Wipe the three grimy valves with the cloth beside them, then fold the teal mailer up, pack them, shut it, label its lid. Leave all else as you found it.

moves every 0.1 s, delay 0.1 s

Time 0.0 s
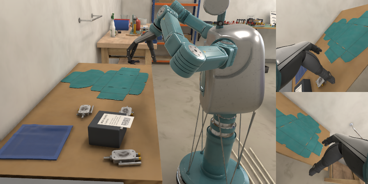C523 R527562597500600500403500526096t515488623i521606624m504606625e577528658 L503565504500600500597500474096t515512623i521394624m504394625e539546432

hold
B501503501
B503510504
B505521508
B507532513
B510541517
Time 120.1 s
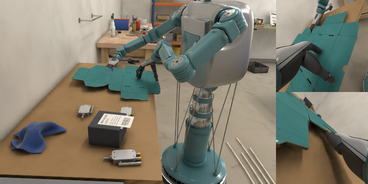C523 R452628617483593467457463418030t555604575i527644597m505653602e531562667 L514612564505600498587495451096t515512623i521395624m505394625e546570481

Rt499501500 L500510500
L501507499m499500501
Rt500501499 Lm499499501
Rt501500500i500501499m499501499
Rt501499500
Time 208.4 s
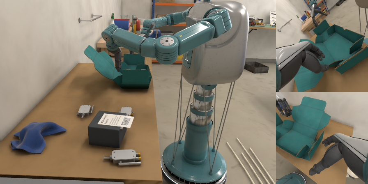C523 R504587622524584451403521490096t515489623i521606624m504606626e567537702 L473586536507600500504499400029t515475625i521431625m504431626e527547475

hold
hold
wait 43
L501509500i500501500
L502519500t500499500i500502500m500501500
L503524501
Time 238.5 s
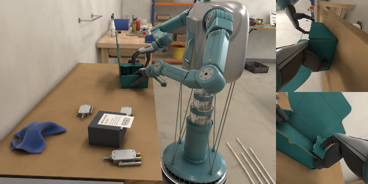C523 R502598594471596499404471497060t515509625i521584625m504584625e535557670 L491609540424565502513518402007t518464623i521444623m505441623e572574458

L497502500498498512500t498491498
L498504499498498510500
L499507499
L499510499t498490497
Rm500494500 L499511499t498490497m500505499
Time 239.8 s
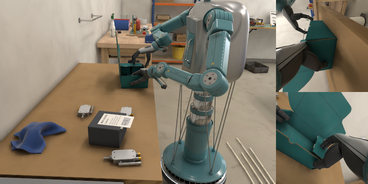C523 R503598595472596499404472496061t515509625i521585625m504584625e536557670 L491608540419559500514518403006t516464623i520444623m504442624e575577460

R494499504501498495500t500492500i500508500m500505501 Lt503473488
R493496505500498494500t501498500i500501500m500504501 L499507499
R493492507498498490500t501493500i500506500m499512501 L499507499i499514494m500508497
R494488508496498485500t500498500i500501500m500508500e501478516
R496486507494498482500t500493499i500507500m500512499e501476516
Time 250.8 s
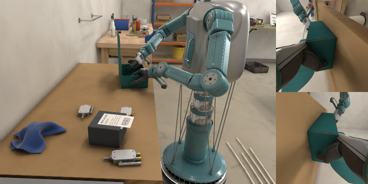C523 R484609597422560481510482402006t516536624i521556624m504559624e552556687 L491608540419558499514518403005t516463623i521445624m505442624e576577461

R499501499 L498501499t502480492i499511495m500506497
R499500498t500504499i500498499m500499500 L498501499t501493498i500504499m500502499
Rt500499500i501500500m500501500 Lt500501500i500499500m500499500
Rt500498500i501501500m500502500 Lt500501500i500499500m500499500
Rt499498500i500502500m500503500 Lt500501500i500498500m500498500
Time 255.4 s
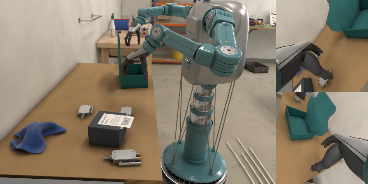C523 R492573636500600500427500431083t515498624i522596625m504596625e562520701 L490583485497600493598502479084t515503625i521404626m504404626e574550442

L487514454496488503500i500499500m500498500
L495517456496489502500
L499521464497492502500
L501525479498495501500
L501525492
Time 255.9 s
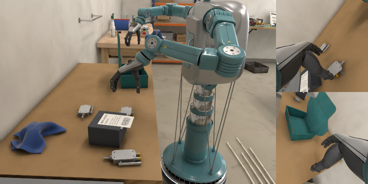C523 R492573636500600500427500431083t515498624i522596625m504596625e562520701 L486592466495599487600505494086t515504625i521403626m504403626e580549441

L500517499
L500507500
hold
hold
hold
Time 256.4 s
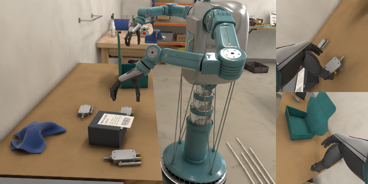C523 R492573636500600500427500431083t515498624i522596625m504596625e562520701 L486598465495599486600505495086t515504625i521403626m504403626e580551442

hold
hold
L500499500
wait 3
L500507500
L500515500i500499500
L500519500t500496501i500502501m500501500
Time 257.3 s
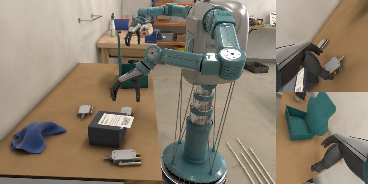C523 R492573636500600500427500431083t515498624i522596625m504596625e562520701 L486600465495599487600504495086t515504625i521403626m504403626e580552442

L500518500t500499500i500501500
L500518500t500496501i500502501
L499518500t500489501i500506501m500504500
L499518500t500481501i500511501m500506500
L499517501t500482500i500511501m500506500
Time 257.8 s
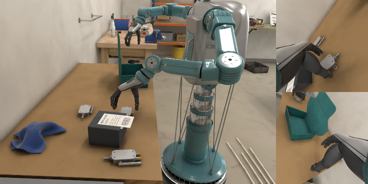C523 R492573636500600500427500431083t515498624i522596625m504596625e562520701 L486610465495599487600504495070t516492626i521409627m504406626e581558445

L500510501t500511498i500494498m500497500
L500504500
L500500500500501500500
Lt500501499i500499499m500504499
Lt500490500i500508500m500510500
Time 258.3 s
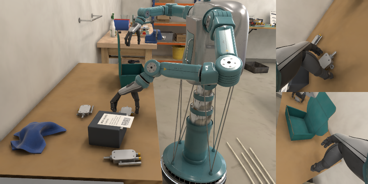C523 R492573636500600500427500431083t515498624i522596625m504596625e562520701 L486613466495599487600504495080t516500624i521405625m504406625e581559446

Lt500488500i500513500m500512500
Lt500488500i500513500m500512500
Lt500489500i500512500m500512500
Lt500489500i500512500m500512500
Lt500490500i500508500m500512500
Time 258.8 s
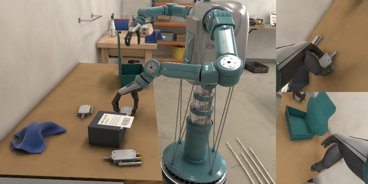C523 R492573636500600500427500431083t515498624i522596625m504596625e562520701 L486612466495599487600505494046t516484625i521423625m504423626e581559445

Lt500502500i500499500m500501500
Lt500491498i500504499m500503498
Lt501480495i500512497m500506497
Lt501478495i500514497
Lt502477494i499518496m500510498
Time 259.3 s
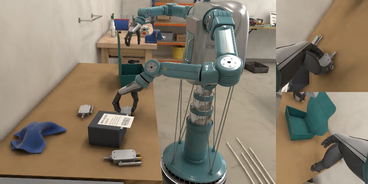C523 R492573636500600500427500431083t515498624i522596625m504596625e562520701 L486612466495599487600505495040t515480624i521425625m504425625e581559445

Lt502477494i499519496
Lt502476494i499520496m500511498
R500500500 Lt503474493
hold
Lt503471492i500519495m500511497
L501499499
L501494499
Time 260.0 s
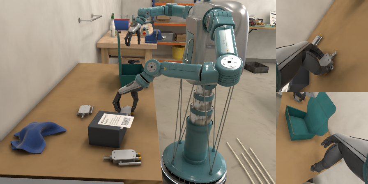C523 R492573636500600500427500431083t515498624i522596625m504596625e562520701 L486612466494599487600505494038t515480624i521427625m504427626e581559445

L500486500
L499478500
L500475500
L500477500
L500485500
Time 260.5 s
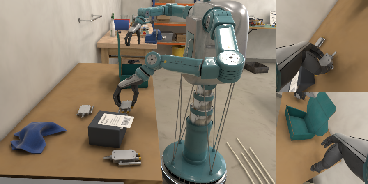C523 R492573636500600500427500431083t515498624i522596625m504596625e562520701 L486602465495599486600505494038t515480624i521427625m504427626e580553443

hold
hold
hold
hold
L500479502
L500461507
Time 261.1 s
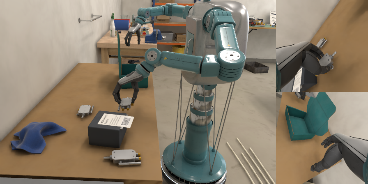C523 R492573636500600500427500431083t515498624i522596625m504596625e562520701 L486598466495599487600504495038t515480624i521427625m504427626e580552442

L499461523
L500476538
L502488542500503500500
L505494536500508500500
L507498527500513500500
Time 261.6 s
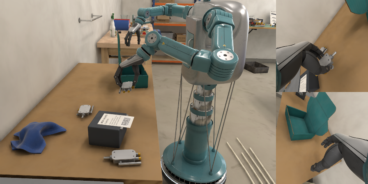C523 R491573636500600500427500431083t515498624i522596625m504596625e562520701 L488586483494599487599505487038t515480624i521427625m504427626e573554444

L508499519500517500500
L509500516500520500500
L510499515500520500500
L511500514500519500500
L511499514500519500500
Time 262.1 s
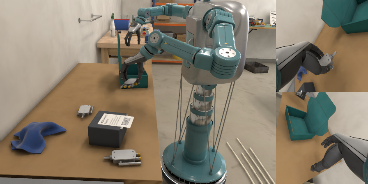C523 R492573636500600500427500431083t515498624i522596625m504596625e562520701 L493587491489599489589505455038t515480624i521427625m504427626e576549442

L511499514500520500500
L510499514500520500500
L510500514500519499500m501512496
L511500514500519499500
L511499514501519500500
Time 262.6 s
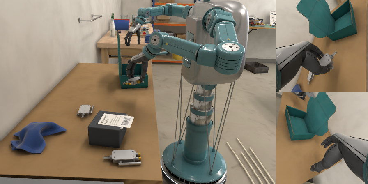C523 R492573636500600500427500431083t515498624i522596625m504596625e562520701 L498586498487599493570504429038t515480624i521427625m504427626e577545440

L511499514501520500500
L511500514500520500500
L510500515500519500500
L510500515500519500500
L509499515500519500500
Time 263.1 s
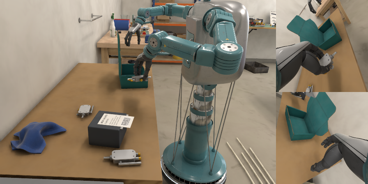C523 R492573636500600500427500431083t515498624i522596625m504596625e562520701 L504587506485599498541505409038t515480624i521427625m504427626e575547441

L508499514500520500500
L506500516500519499500
L504500524500514500500
L500500534500509500500
L495500542
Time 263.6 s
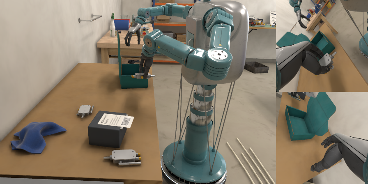C523 R492573636500600500427500431083t515498624i522596625m504596625e562520701 L506587519486599502513504401038t515480624i521427625m504427626e566555447

L489500548500502500500
L486500550
L485500550
L486501550
L486503548
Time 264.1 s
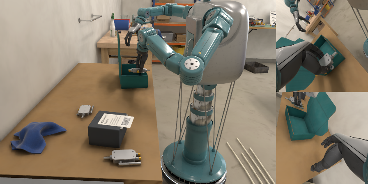C523 R492573636500600500427500431083t515498624i522596625m504596625e562520701 L500587546486599502512504401038t515480624i521427625m504427626e548566465

L483512539
L482522528
L487533514
L494538504
L499527499
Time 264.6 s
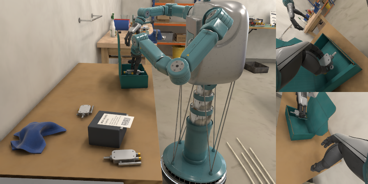C523 R492573636500600500427500431083t515498624i522596625m504596625e562520701 L494602556486599502512504401038t515480624i521427625m504427626e544572477

L500510499
hold
hold
L500510499
L500520499
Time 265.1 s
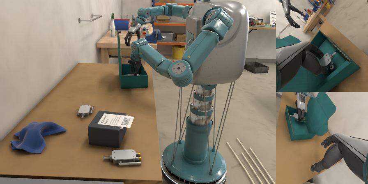C523 R492573636500600500427500431083t515498624i522596625m504596625e562520701 L494606556486599503512504401038t515480624i521427625m504427626e545574477

L500523500
L500518500t502478495i500515497m500509497
L500509500t501492499i500505499m500503499
L500503500t500501500i500499500m500499500
Lt500501500i500498500
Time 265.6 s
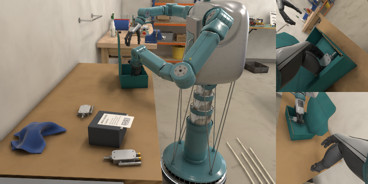C523 R492573636500600500427500431083t515498624i522596625m504596625e562520701 L494611556485599503512505401042t515482624i521426625m504426626e547576477

Lt500501500i500498500m500498500
Lt500501500i500498500m500497500
Lt500505500i500494500m500494500
Lt500507500i500491500m500492500
Lt500507500i500491500m500495500
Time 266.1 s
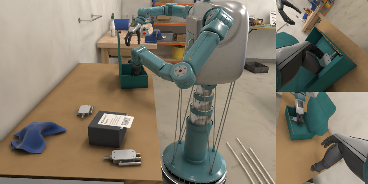C523 R492573636500600500427500431083t515498624i522596625m504596625e562520701 L494612556486599503512504401052t515487624i521420625m504420626e547576477

Li500496500
L500497500i500501500
L500483500
L501468500t500503499i500499500m500497500
L504461500t500502500
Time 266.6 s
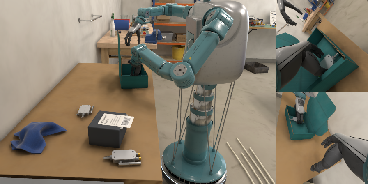C523 R492573636500600500427500431083t515498624i522596625m504596625e562520701 L494605556485599503512505401059t515491624i521417625m504417626e546574477

L507461501i500497500m500497500
L510462502t500505500i500493500m500493500
L513465499500499500500i500494500m500494500
L515477479500493500500
L515490457500487499500
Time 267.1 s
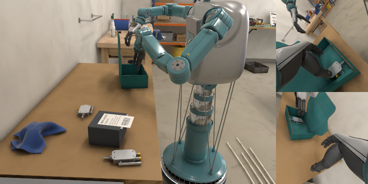C523 R491573636500600500427500431083t515498624i522596625m504596625e562520701 L500587550485599502519504402072t515497624i521410625m504410625e543569472

L514497446500484499500e539492458
L514498444500484500500e543487458
L514498445500484500500
L513499445500484500500
L507498446499484500500
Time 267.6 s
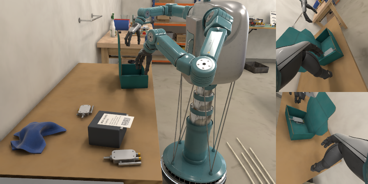C523 R492573636500600500427500431083t515498624i522596625m504596625e562520701 L506586524485599498544505410073t515497624i521410625m504409625e566560449

L500498449499483499500t500502500i500498500m500498500
L491499455500481499500
L484500461500480500500
L478499464500480500500t500502500i500498500m500498500
L475499465499480500500
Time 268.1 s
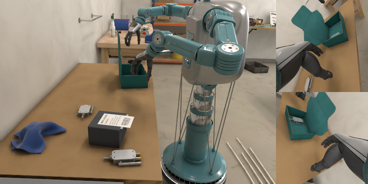C523 R492573636500600500427500431083t515498624i522596625m504596625e562520701 L499585499488599493574505433078t515499624i521407625m504407625e577546440

L474499465499480500500t500502500i500498500m500498500
L474499466500481500500i500498500m500498500
L472500468500481500500t500502500i500498500m500498500
L468501469499481500500m500498500
L460502471499482501500i500499500
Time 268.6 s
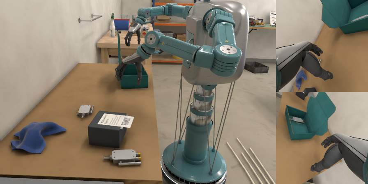C523 R492573636500600500427500431083t515498624i522596625m504596625e562520701 L483585482491599489592504462083t515502624i521405625m504404626e573550443

L453503472499484501500t500501500i500499500
L449503474500485500500m500499500
L448503476500485500500t500501500i500499500
L447504477499485501500
L448505477499485501500i500499500m500499500
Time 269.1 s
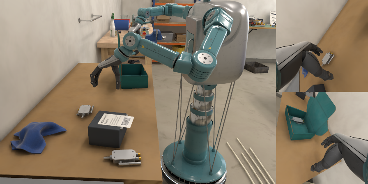C523 R492573636500600500427500431083t515498624i522596625m504596625e562520701 L456587470495599487599504489085t515503624i521403625m504403626e553558455

L451509479499486501500
L458515481499488501500
L473523488499492501500
L489526495
L498518499
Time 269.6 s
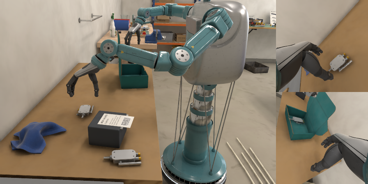C523 R491573636500600500427500431083t515498624i522596625m504596625e562520701 L442596463497599486600504504086t515503624i521403625m504403626e539558467

L500508500
hold
hold
hold
L500507500
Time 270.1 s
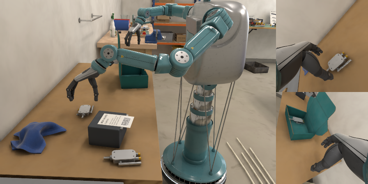C523 R492573636500600500427500431083t515498624i522596625m504596625e562520701 L442598463496599486600505504086t515503624i521403625m504403626e539559467

L500514500
L499518501
L499518500i500501500m500501500
L500518500
L500518501
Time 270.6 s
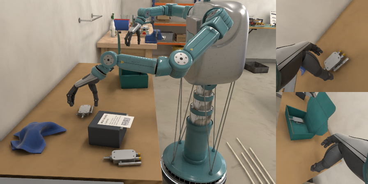C523 R492573636500600500427500431083t515498624i522596625m504596625e562520701 L441606463496599486600505504085t515503624i521403625m504403625e540561469

L499518501
L499517500
L500511500
hold
hold
